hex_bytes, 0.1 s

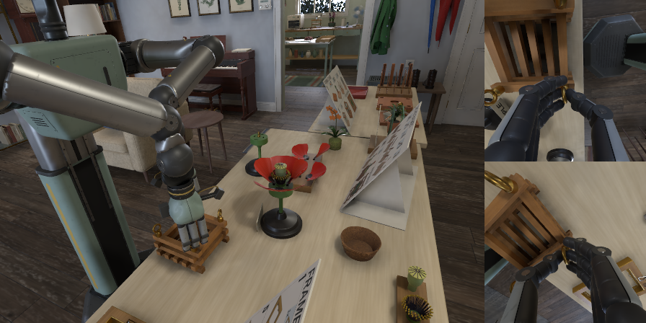R -162 500 526, 0 100 1, 46 1 -89, 0, tips 0 -10 145, 23 6 147, 0 8 147, -23 7 146. L -211 500 694, 0 100 0, -81 0 59, 0, tips 0 8 145, 23 -6 147, 0 -10 147, -23 -7 146. Base. Camera 607, -3 48 88, 100 7 0

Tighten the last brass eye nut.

800800800800800800FFF80080B7F48007F17FB8008008008008008007FD8077F5800800800FFF8007D17DB8008137E88008347ED8008017F4800800800
